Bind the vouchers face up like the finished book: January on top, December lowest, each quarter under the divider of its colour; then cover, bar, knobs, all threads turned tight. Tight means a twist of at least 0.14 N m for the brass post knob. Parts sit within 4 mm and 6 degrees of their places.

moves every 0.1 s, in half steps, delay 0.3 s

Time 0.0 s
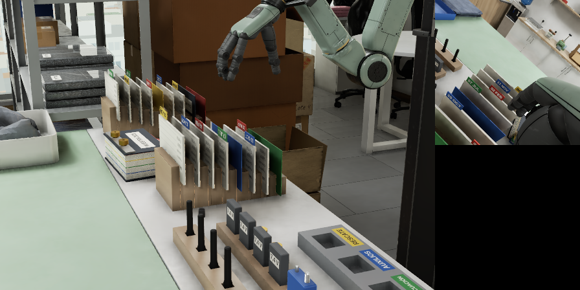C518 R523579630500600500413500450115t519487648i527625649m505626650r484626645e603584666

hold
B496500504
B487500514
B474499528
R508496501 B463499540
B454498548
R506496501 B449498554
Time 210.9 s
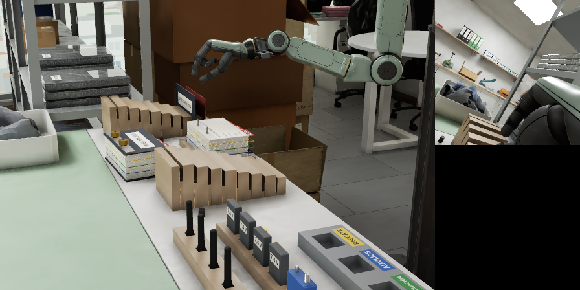C518 R486599725438577488422438504003t519541649i521572650m508553589r487549580e628595723

R489518555508492465500
R490534545507492469500
R493554531504494476500
R497564518502496488500
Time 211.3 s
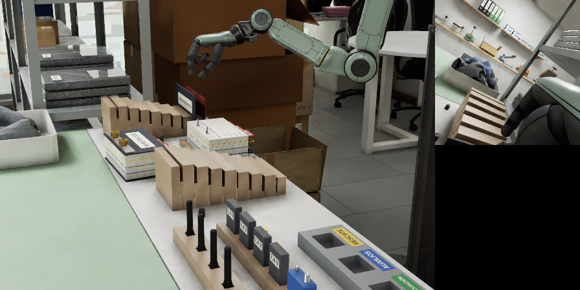C518 R484601738461592491408461495003t519541649i521572650m508553589r487549580e610593728

R501560506503498496500
R502546500
R500534498
R500522498
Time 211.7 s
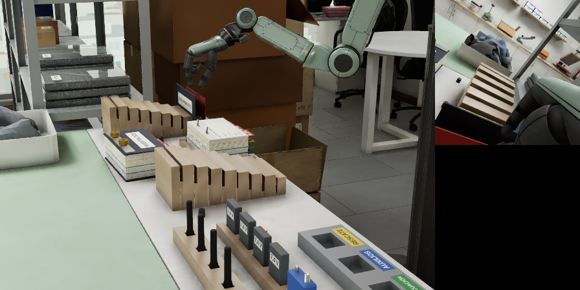C518 R482612745478597493403478489003t519541649i521572650m508553589r487549580e601591732

hold
hold
hold
Rt500501500
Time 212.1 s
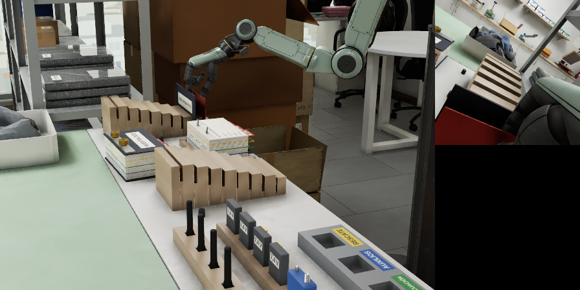C518 R483620745479597493403478489003t519541649i521572650m508553589r487549580e603591732

Rt500504500i500496500
Rt500505500
Rt500505500i501495500
Rt500505500i501495500
Rt500504500i501495500
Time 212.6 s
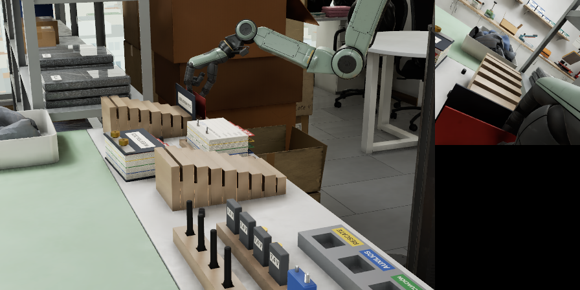C518 R483620745478597494403478489001t520542649i521572650m508553589r487549580e603592732

Rt500504500i501495500
R500488500t501509496i501490496m500500499r500500499
R500472500t503524490i504476489m500500496r500500496
R500462500t505536481i507465480
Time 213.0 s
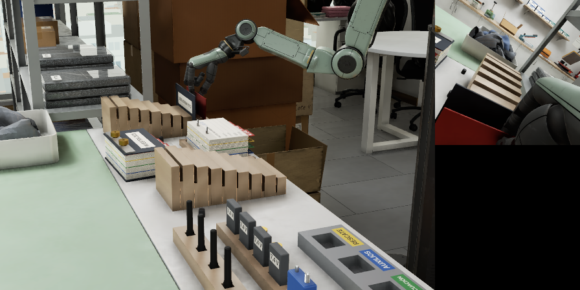C518 R483620745478597494403478489000t520547649i522566651m508553589r487549580e603592732

R500462500t505537481i507465480m500500496r500500496
R500474500i507464479m500500496r500500497
R500490500m500500496r500500497
Rm500500496r500500497
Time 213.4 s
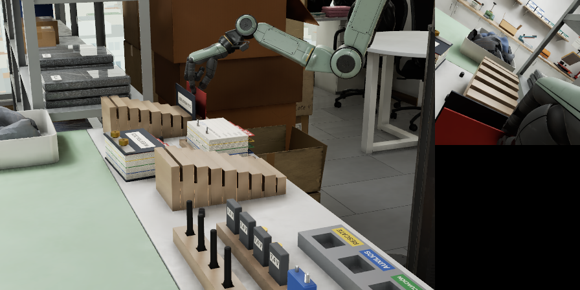C518 R483615745478597494403478489000t519549648i523563650m508553586r487549577e602591732

Rt506536481m500500496r500501497
R500498500
R500480500m500500497r500501497
R500454500
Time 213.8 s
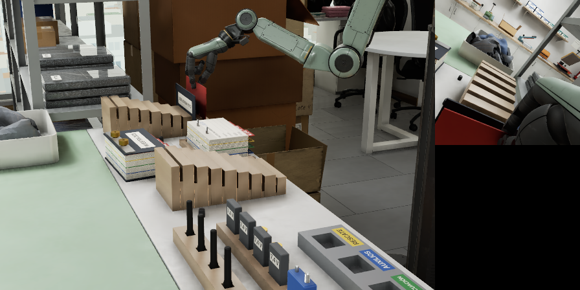C518 R483612745478597494403478489000t519550648i523563650m508553581r487549573e601591732

R501428492m500501497r500501497
R505412481
R515410462
R520416444
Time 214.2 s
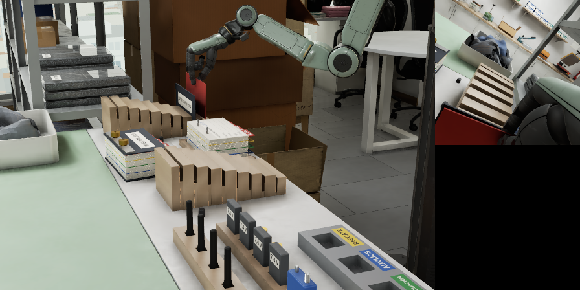C518 R483607745478597494403478489000t519550648i523563650m508553578r487550569e600590733

R522432429497502506500
R524452419496502513500
R522482420492502523500
R514506429491502531500
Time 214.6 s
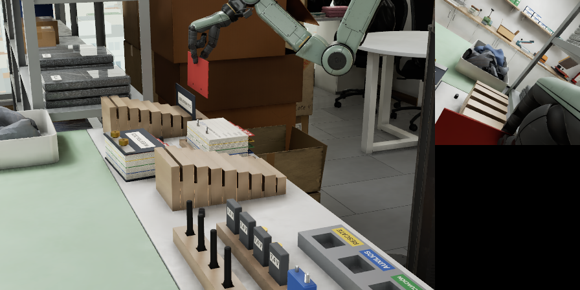C518 R486588738478597494403477489000t519550648i523564650m508554576r487551568e595589732

R510522441490502535500t507536482r499501500
R509530449488502534500
R510534455488502533500
R509534457490502533500
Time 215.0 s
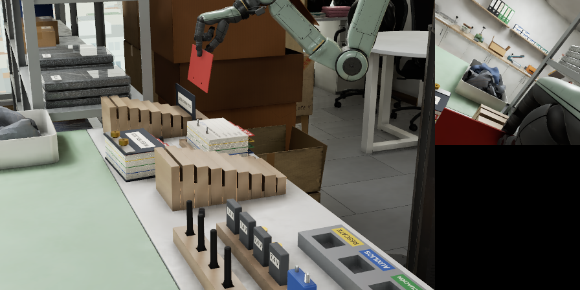C518 R489582721462592490408462493000t519550648i523563650m508554576r487551568e607593726

R509536459490502533500
R511536461488500533500
R513536462489500531500
R515538462489502531500
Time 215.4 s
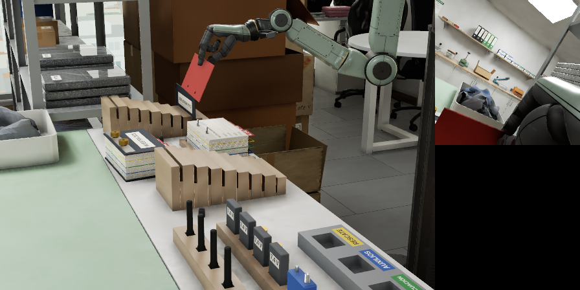C518 R490588710441579484420440498000t519550648i523564650m508554576r486552568e627595723

R516538464489500531500
R518538465489500531500
R522538463489500531500
R527538462489498529500
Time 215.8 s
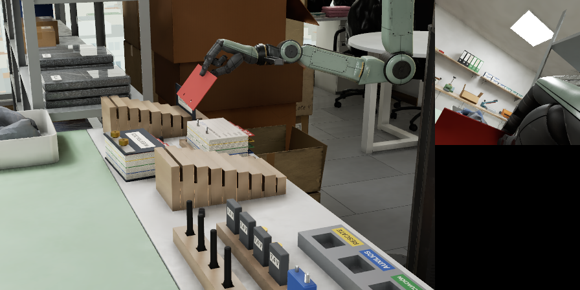C518 R493595701424561479436423505000t519550648i523564650m508554576r486552568e640594724

R531538461489496529500
R537538462489496529500
R541538464489496529500
R542536467489496527500
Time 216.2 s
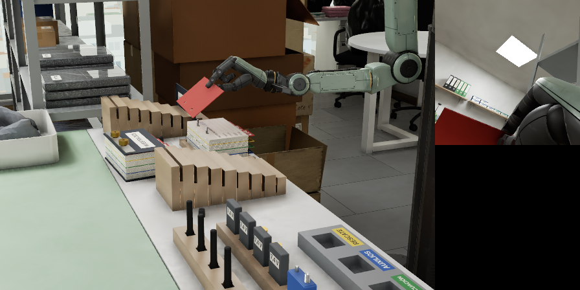C518 R497603693413541474455411512000t519550648i523564650m508554576r486552568e643594726

R537530472492496521500
R528524478493496515500
R516514487494496511500t508536482
hold
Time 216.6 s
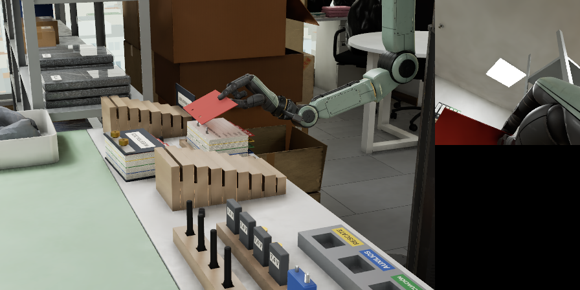C518 R506611685407519469474405519000t519550648i523564650m508554576r486552568e640594727

R498500498
hold
hold
hold
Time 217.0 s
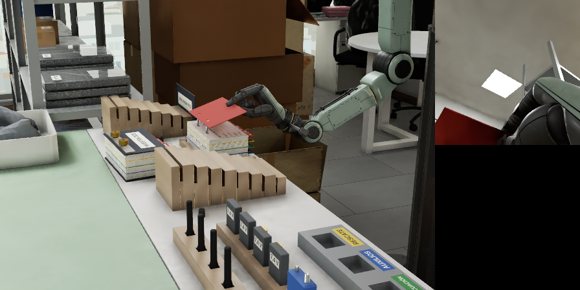C518 R511614682406510467482404522000t519550648i523564650m508554576r486552568e637595727

R498512500501498504500
R498524500502498511500
R498524500
R498518500
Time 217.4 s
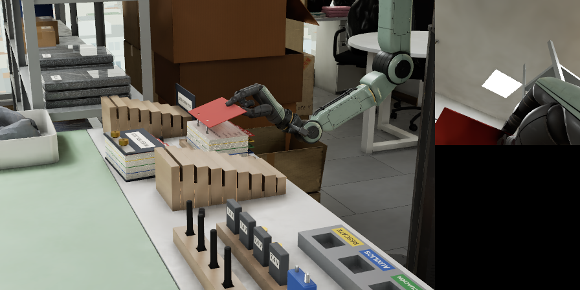C518 R511614682406510467482404522000t519550648i523564650m508554576r486552568e636595727

R500512500
R502508500
R500506500
hold
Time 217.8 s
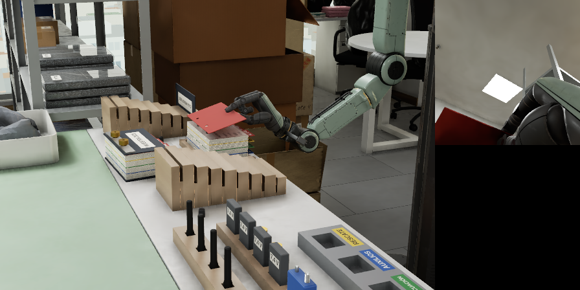C518 R510619682406506466486403521000t519550648i523564650m508554576r486552568e631595724

hold
hold
hold
Rt504519493i503481492
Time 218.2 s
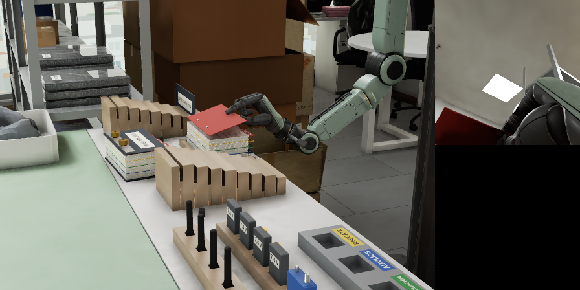C518 R510620682406506466486403521000t519550648i523564650m508554576r486552568e630595724

Rt500499500i500499500
Ri500501500
hold
Rt500500499i500500499
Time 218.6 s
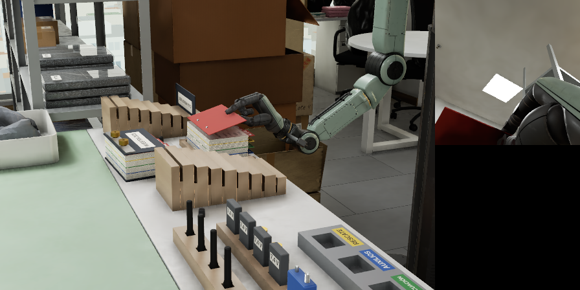C518 R510620682406506466486403521000t519549648i522564650m508554576r486552568e630595724

Ri500500499
Rt501496500i500504500m500500501r500500501
Rt501493500i499507500m500500502r500498505
Rt501493500i499507500m500499509r501497508
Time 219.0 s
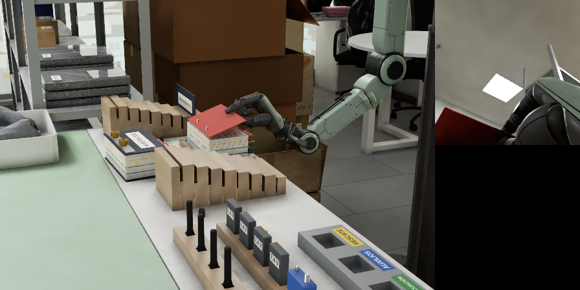C518 R510620682406506466486403521000t519547648i522566650m508554576r486552568e630595724

Rt500496500i499503500m500499506r501497508
R510498504t500499501m500499509r500499506
R525496508m499500506r500500504
R532484514m499500506r500500503
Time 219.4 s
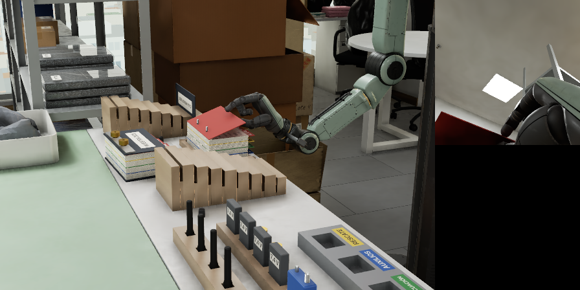C518 R510620682406506466486403521003t519540648i521572650m508553581r486549574e630595724

R528462513
R501446518503504496500
R459440526506508489500
R433442535507510481500
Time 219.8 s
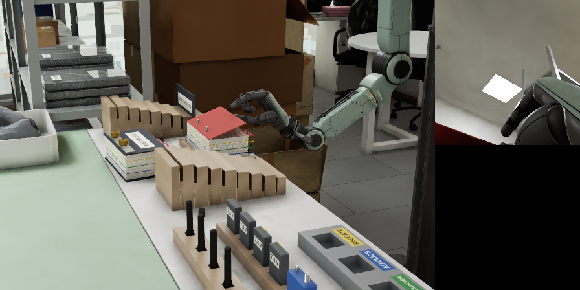C518 R515617684406507466486403521003t519540649i521572650m508552589r487548579e636595726

R427454546508512475500
R434464552509512471500
R445472551509510469500
R453476551510508467500
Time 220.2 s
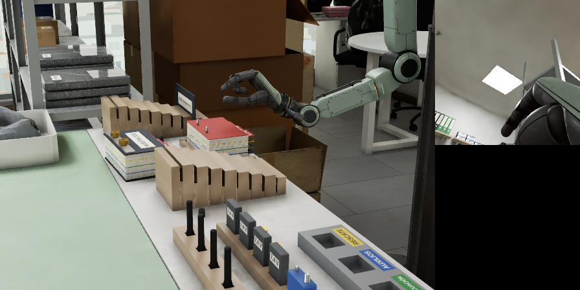C518 R506605691406519472476404517003t519540649i521572650m508552589r487548580e643594728

R457480550510506467500
R461482550510506467500
R465486553510504467500
R466486555510502465500
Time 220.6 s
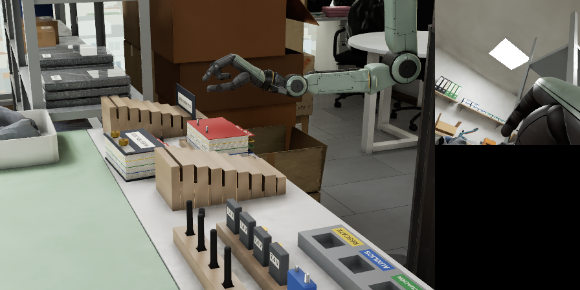C518 R493600703413545481452413511003t519540649i521572650m508552589r487548580e641594725

R468486555510500465500
R469488553510500465500
R471492552510498465500
R471492552510498463500
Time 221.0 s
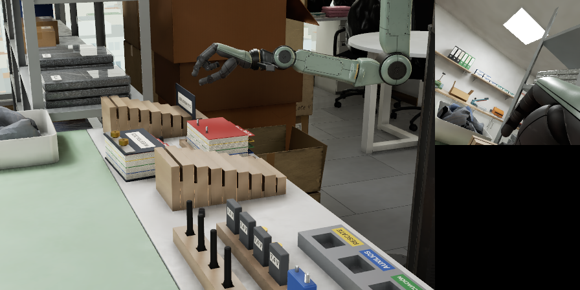C518 R486597713425565485434425506003t519540649i521572650m508552589r487548580e636595723

R473494550510496463500
R475498551508496465500
R477502549508496465500
R478504547508494463500
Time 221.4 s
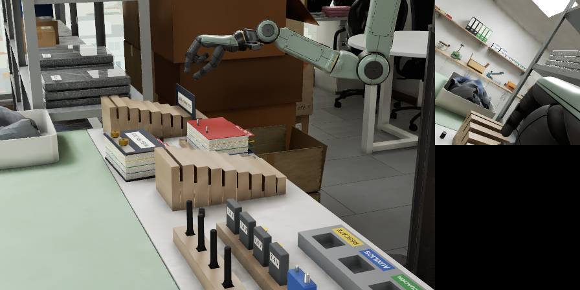C518 R481596724445583490416445500003t519540649i521572650m508552589r487548580e620595724

R478512547508494463500
R480522543508494467500
R486542532507494473500
R490558523505496481500
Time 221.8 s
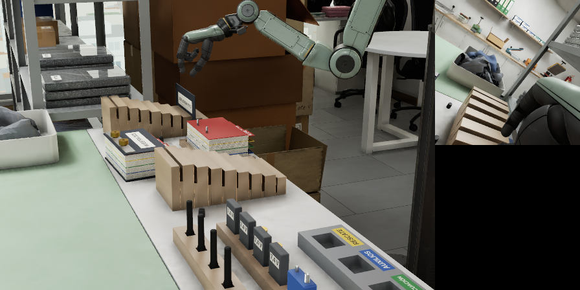C518 R476598735470595494405470493003t519540649i521572650m508552589r487548580e600591729

R496560511
R500552502500500498500
R502542498
R500530500
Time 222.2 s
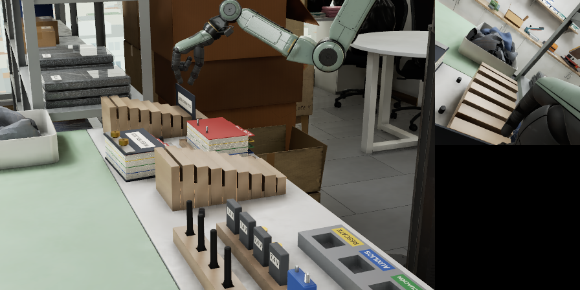C518 R474608742488599497401488488003t519540649i521572650m508552589r487548580e588586733

R500516500
hold
hold
Rt500503500
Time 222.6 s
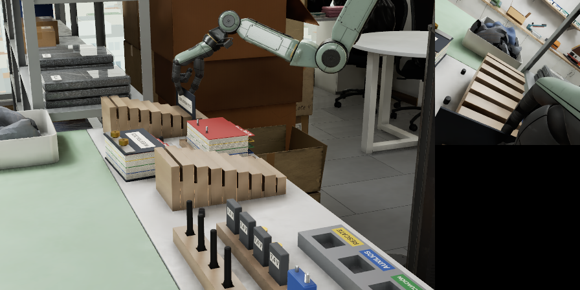C518 R474617742489599497401488489003t519540649i521572650m508552589r487548580e590587733

Rt500506500i500496501
hold
Rt500506500i501495500
Rt500505500i501494500
Rt500504498i501494498
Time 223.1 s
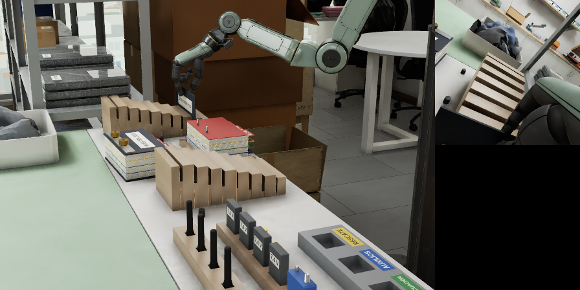C518 R474617742488599497401488489000t519544649i521571651m508552589r487548580e590587733

Rt502518493i504479492m500500497r500500498
Rt504532485i506467483m501500496r500500496
R500496500t505538480i507463479
R500480500m500500496r500500496
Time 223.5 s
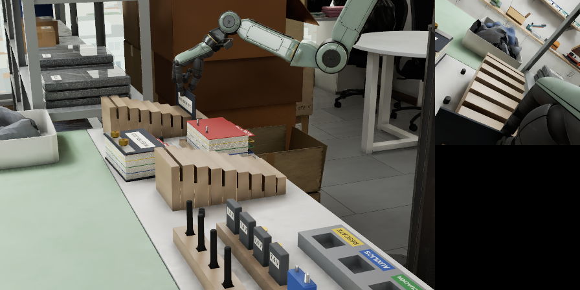C518 R474617742488599497401488489000t519547649i522566651m507552589r487548580e590587733

R500464500t506536481m500500496r500500497
R500460500m500500496r500500497
R502466500m500500496r500501497
R500480500
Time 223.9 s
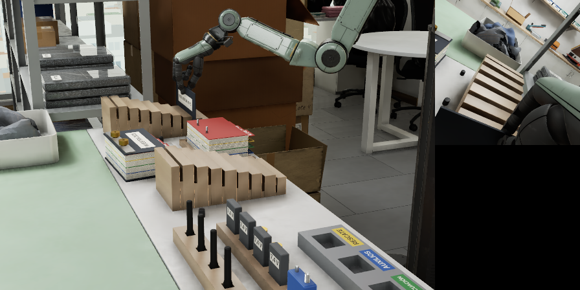C518 R474614742488599497401488489000t518550648i522564650m508553584r487548575e590587733

Rm500500496r500501497
hold
Rm500501497r500501497
R500494500
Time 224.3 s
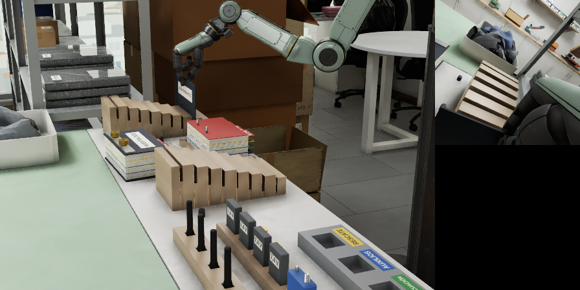C518 R474608742488599497401488489000t519550648i522564650m508553580r487549571e588586733

R502472498
R504448489t507536482r500502499
R512436464
R523436439500500500500
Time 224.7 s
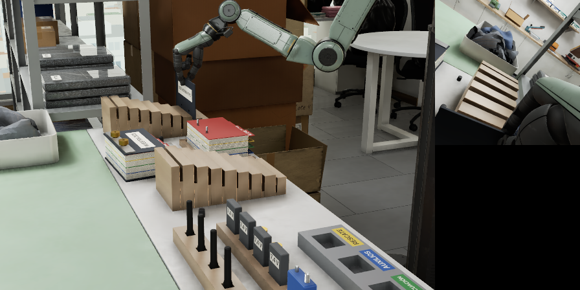C518 R474607742488599497401488489000t519550648i522564650m508554576r487550568e588586733

R527442423499500506500
R530454420496500511500
R528478430494502521500
R524500441491502531500
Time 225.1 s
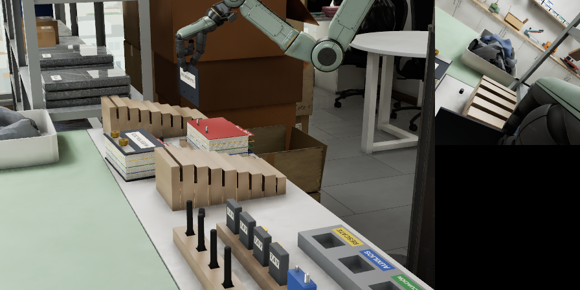C518 R478593733487599497402487489000t518550648i522564650m508554576r487552567e586586731

R523512449490500535500
R524518453490500537500
R523524457488502536500t508536481
R521528461488502534500
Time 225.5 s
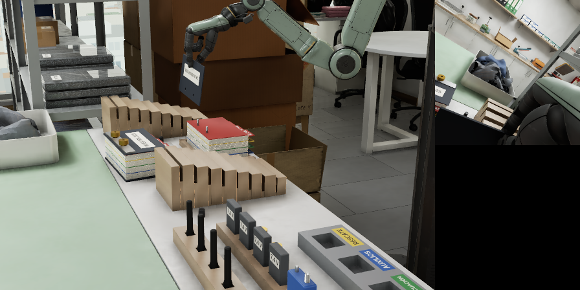C518 R483589718469595492406468491000t518550648i522564650m508554576r487552567e598590726

R521528461488502534500
R522530463488502534500
R524530466490500535500
R524530466488500533500
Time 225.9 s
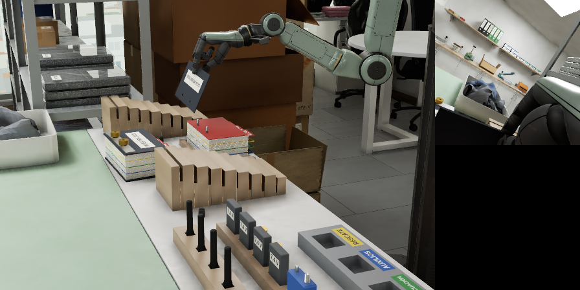C518 R487594708445582485417444496000t519550648i522564650m508554576r487552567e620595723

R524530466488500533500
R524530468488500533500
R528530468488500533500
R530530465488498533500
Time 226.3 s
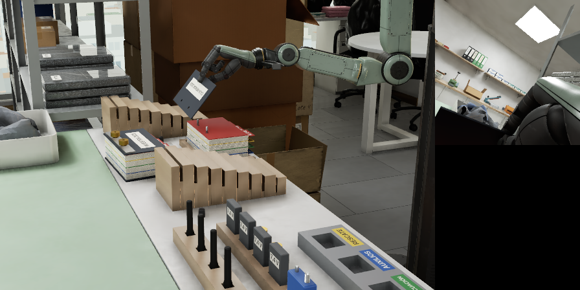C518 R491599700427565479434425502000t519550648i522564650m508554576r487552567e637595724

R533530463487498530500
R537530464487496530500t509536481
R540530466487496530500
R542530467487496530500
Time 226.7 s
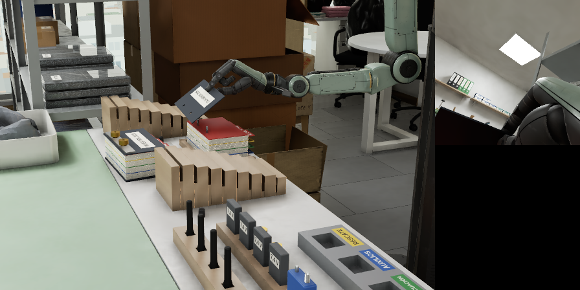C518 R497605693413543474453412509000t519550648i522564650m508554576r487552567e643594726

R540526470487496526500
R533522475490496521500
R523514482494496513500
R510506491
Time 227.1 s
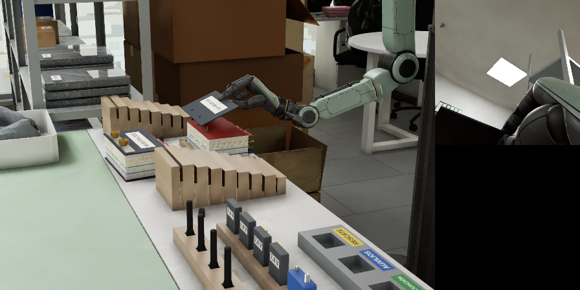C518 R507611686407520469474405518000t519550648i522564650m508554576r487552567e641594727

R502500498500498502500
R500498500
hold
hold
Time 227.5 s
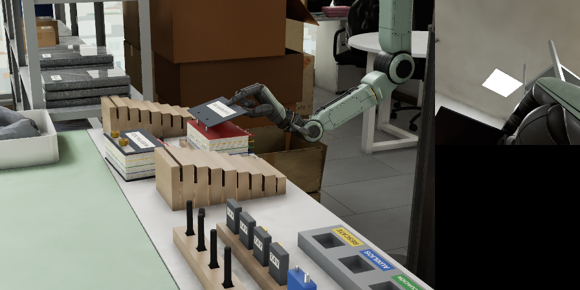C518 R511614682406511467481404521000t519550648i522564650m508554576r487552567e637595727

R496510499
R494522497502498502500
R496522497
R498516500
R500512500
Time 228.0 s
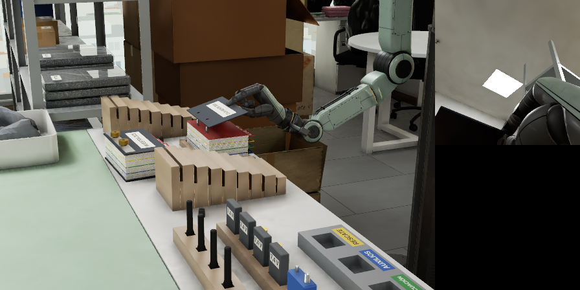C518 R511615682406511467481404521000t519550648i522564650m508554576r487552567e637595727

R500508500t510536481
R500506500
hold
R498502500
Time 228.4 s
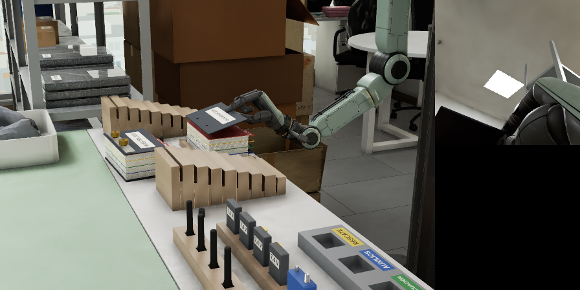C518 R510619682407510466482404520000t519550648i522564650m508554576r487552567e633595725

hold
hold
Rt507528488i505471486
Rt503510497i502490497
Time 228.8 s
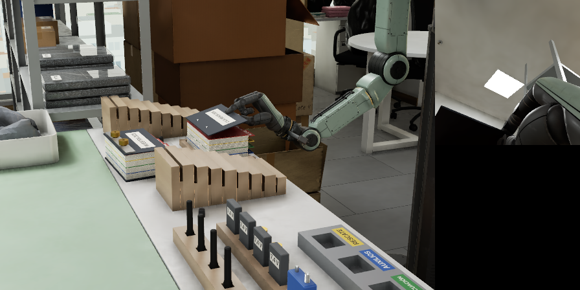C518 R510620682407510466482404520000t519550648i522564650m508554576r487552567e633595725

Rt500499500i500501500
hold
Ri499500499
Rt501500499i500500499
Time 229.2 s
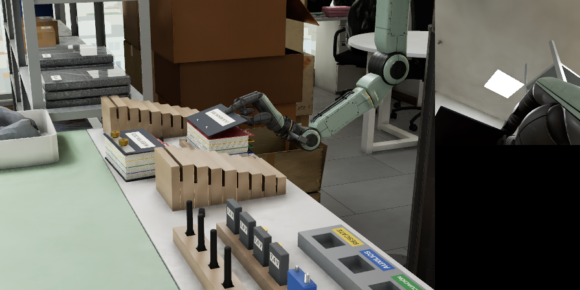C518 R510620682407510466482404520000t519549648i523565651m508554576r487552567e633595725

Rt501498499i500502499
Rt501494500i499506500m500500502r500498503
Rt501493500i499507500m500497505r500497507
Rt501493501i499504501m500499508r500497508
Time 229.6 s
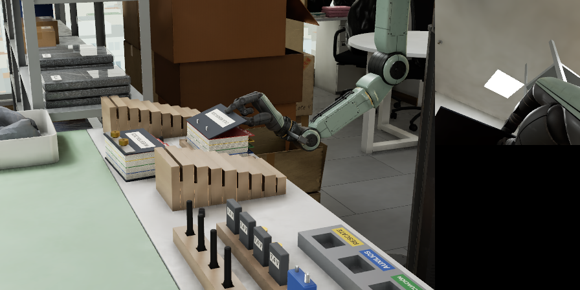C518 R510620682407510466482404520000t519547648i522567650m508554576r487552567e633595725

R502500500t500495501m500500505r500498508
R515498507i500499500m500500503
R529492511m500500503r500500504
R534480512t500501500
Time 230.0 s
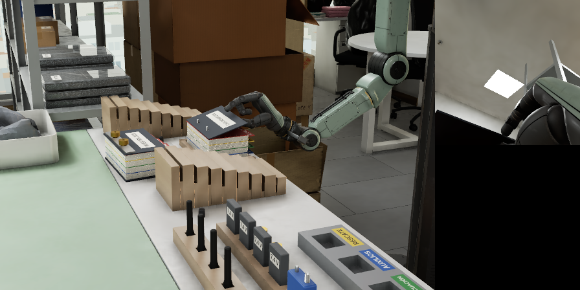C518 R510620682407510466482404520004t520539648i521573650m508552583r487549575e633595725

R529464509m500500503
R502450500499500504500t500503500m500500503
R475442492t500503500
R462446487m500501502
